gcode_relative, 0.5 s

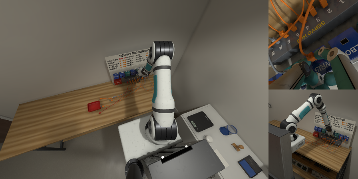R 719 -149 165, 65 2 -76, 76 0 65, 36, tips 0 28 100, 14 -3 146, 16 20 108, -15 18 106, -12 -3 146. Camera 10 163 950, 53 -18 -83, -33 -95 0

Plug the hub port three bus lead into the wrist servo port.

G91 G1 X0.3 Y0.6 Z0.2 A0.0 B0.0 C0.0 S35.8
